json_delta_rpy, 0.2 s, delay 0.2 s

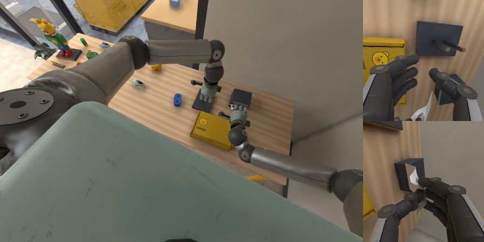R 594 -61 185, 89 12 -44, 44 6 90, 0, tips 0 -6 144, 23 1 144, 0 7 147, -23 3 145. L 580 113 195, 19 2 -98, 98 10 20, 18, tips 0 19 145, 23 -17 147, 0 -17 146, -23 -17 146. Base. Camera 109 28 849, 37 20 -91, 47 -88 0

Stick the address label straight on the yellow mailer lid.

{"right": {"position": {"x": -44.5, "y": 9.3, "z": 3.2}, "rotation": {"roll": 0.6, "pitch": -1.2, "yaw": 0.0}}, "left": {"position": {"x": -0.1, "y": 0.3, "z": 0.0}, "grip": 0.15}}
